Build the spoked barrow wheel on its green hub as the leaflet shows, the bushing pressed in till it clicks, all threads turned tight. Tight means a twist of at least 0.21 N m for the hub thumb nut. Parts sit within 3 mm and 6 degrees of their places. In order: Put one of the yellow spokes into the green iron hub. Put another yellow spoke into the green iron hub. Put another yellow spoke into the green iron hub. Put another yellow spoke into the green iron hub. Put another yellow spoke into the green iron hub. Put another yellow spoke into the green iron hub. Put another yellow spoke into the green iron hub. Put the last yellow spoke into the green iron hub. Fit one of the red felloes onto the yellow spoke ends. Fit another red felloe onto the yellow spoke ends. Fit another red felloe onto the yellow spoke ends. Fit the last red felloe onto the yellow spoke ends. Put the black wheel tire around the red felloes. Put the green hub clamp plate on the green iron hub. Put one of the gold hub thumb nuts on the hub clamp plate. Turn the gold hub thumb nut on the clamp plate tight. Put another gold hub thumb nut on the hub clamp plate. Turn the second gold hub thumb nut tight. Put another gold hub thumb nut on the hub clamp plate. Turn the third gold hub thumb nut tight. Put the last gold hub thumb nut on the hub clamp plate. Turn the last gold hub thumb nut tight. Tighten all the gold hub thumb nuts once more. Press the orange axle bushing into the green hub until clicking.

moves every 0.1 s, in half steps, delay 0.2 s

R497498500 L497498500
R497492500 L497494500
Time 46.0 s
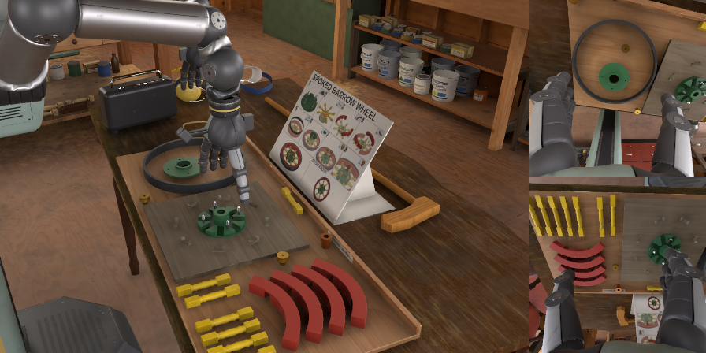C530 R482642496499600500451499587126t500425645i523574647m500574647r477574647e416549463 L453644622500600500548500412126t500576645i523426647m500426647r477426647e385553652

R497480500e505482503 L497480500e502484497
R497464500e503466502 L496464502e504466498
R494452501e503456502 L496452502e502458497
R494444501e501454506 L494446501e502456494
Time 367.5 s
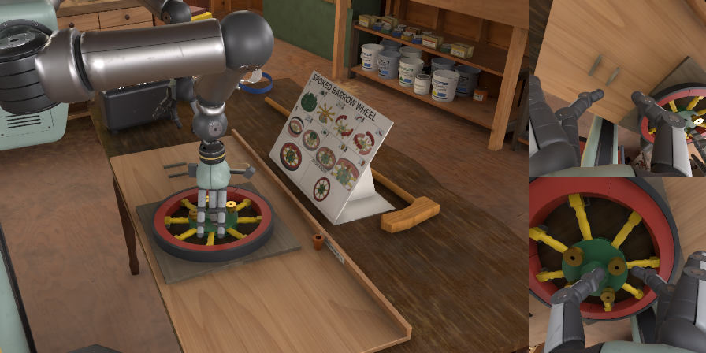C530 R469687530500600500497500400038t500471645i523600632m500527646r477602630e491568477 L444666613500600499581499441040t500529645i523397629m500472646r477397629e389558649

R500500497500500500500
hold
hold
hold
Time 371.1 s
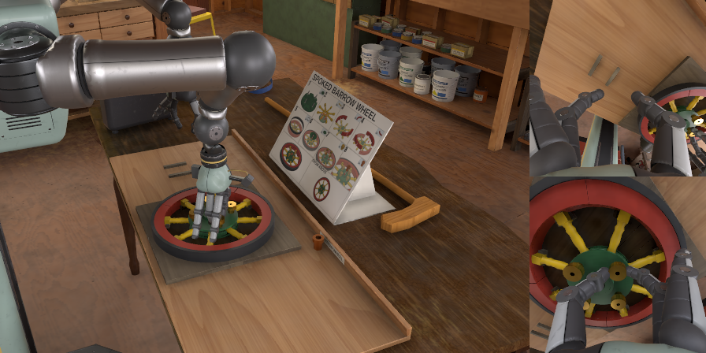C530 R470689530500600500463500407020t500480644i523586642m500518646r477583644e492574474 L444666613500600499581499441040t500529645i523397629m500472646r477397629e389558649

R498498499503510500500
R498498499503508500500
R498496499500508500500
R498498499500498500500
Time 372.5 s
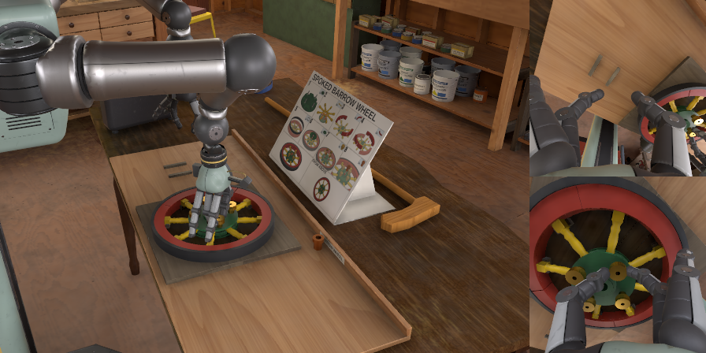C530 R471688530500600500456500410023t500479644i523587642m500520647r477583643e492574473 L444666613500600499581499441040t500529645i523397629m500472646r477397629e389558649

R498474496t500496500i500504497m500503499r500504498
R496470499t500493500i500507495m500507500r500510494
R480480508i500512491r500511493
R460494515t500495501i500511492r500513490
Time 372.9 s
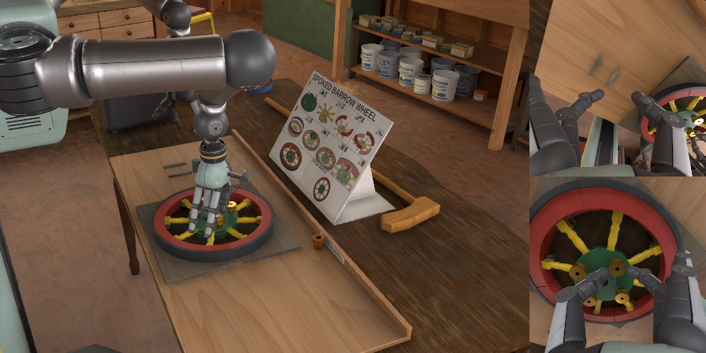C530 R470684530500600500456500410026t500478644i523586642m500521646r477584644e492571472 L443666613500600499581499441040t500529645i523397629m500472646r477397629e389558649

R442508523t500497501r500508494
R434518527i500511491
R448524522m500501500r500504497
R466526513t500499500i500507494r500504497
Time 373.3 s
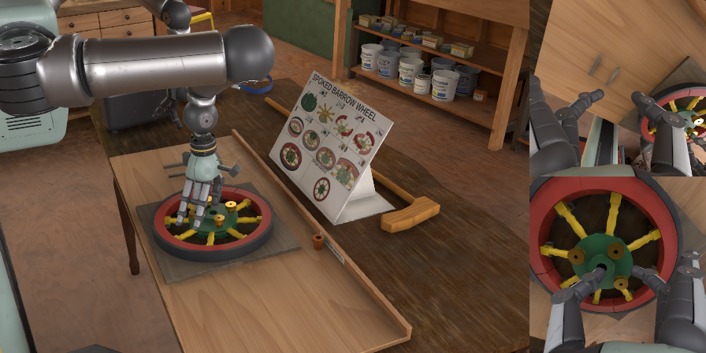C530 R461683534500600500455500410037t500472645i523594636m500526646r477594636e490573481 L444666613500600499581499441040t500529645i523397629m500472646r477397629e389558649

R486516502r500504497
R497506498i500502498r500504496
Ri500502498r500504496
hold
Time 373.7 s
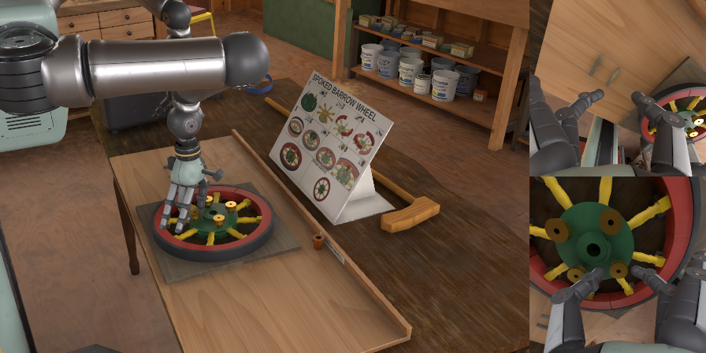C530 R455688537500600499455500411038t500471645i523601631m500527646r477598633e489577485 L443666613500600499581499441040t500529645i523397629m500472646r477397629e389558649

Ri500503497r500502498
hold
Rt500502500i500502498m500499500r500506495
R500500497503500500500t500505500m500496500
R498502496
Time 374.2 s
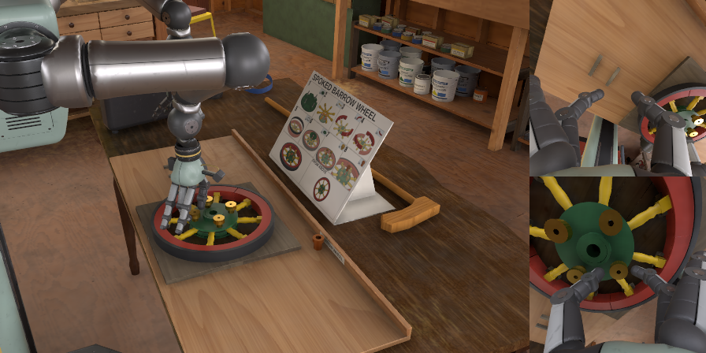C530 R455688537500600500455500410038t500471645i523600631m500527646r477597634e489577485 L443666613500600499581499441040t500529645i523397629m500472646r477397629e389558649

Rt500505500m500496500
R500500497500502500500t500505500m500496500
R500500497t500505500m500496500
Rt500505500m500496500
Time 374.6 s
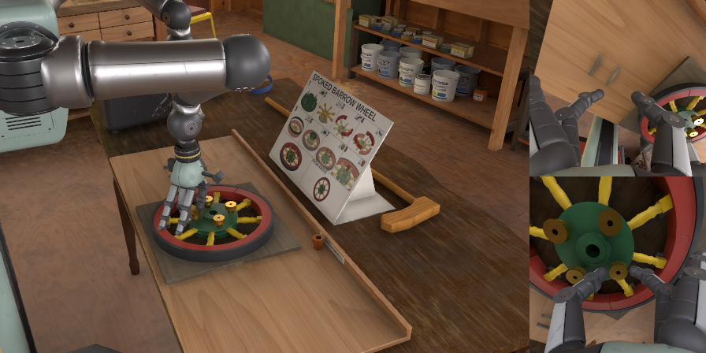C530 R455688537500600501455501411029t500476645i523600632m500523646r477603629e489577484 L443666613500600499581499441040t500529645i523397629m500472646r477397629e389558649

Rt500505500m500501500
Rt500509497i500502499m500486496r500499501
R500498497500502500500t500518492i500499501m500472487r500496504
Rt500525487i500495504m500461479r500492506
R500498497500504500500i500494505m500463480r500492506
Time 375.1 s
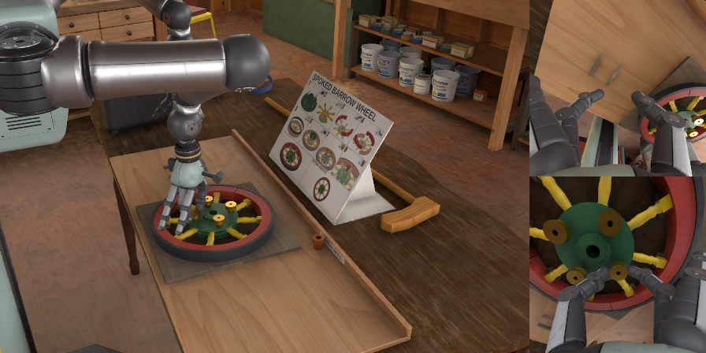C530 R455688537500600500454501411022t500480645i523600631m500520646r477602630e489577484 L443666613500600499581499441040t500529645i523397629m500472646r477397629e389558649

R500498497500508500500t500525488i500494505m500462480r500494505
R498498496500514500500i500494505r500493505
R498498496503518500500i500494504
R498498496503516500500r500493504
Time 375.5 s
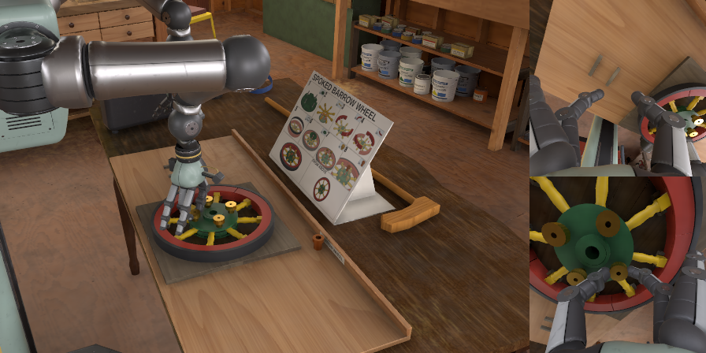C530 R455689537500600500449500414021t500481644i523594637m500520646r477594637e489578484 L443666613500600499581499441040t500529645i523397629m500472646r477397629e389558649

R498498496500510500500i500497502r500494504
R500498497500508500500i500496503r500493504
R500498497500508500500
R501498496500506500500i500498501r500497501
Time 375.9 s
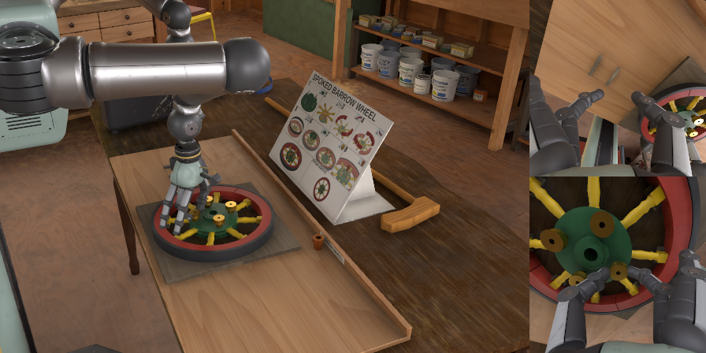C530 R455689537500600500442500419021t500481644i523589640m500520646r477586642e490579484 L443666613500600499581499441040t500529645i523397629m500472646r477397629e389558649

R501498496500508500500i500501499r500498501
R501498496501512498500m500463480r500497501e500498500
R501498496501518498500
R501498496500520500500
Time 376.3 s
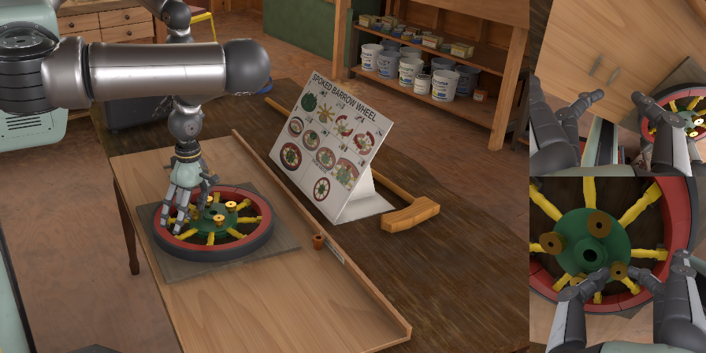C530 R455689537500600500437500423020t500481644i523584643m500519646r477581644e490579484 L443666613500600499581499441040t500529645i523397629m500472646r477397629e389558649

R501498496500520500500r500498501
R501498496501520498500
R500498497503518500500
R500498497502514501500
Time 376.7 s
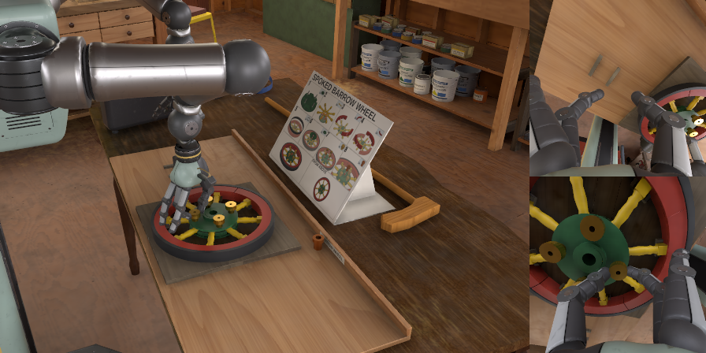C530 R455689537500600500426500432020t500481644i523584643m500518646r477579645e490580483 L443666613500600499581499441040t500529645i523397629m500472646r477397629e389558649

R500498497500510500500
R498498499500508500500
R498498499500508500500
R498498499501508498500
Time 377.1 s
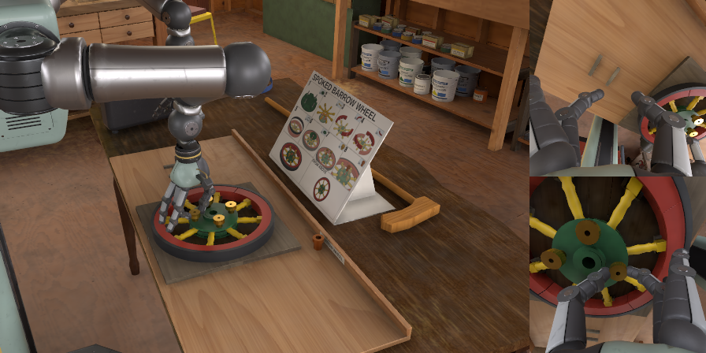C530 R455689537500600500421500438019t500481644i523584643m500518646r477578645e490580483 L444666613500600499581499441040t500529645i523397629m500472646r477397629e389558649

R498498499501508498500
R498498499502512501500
R498498499502518501500
R500498497501522498500
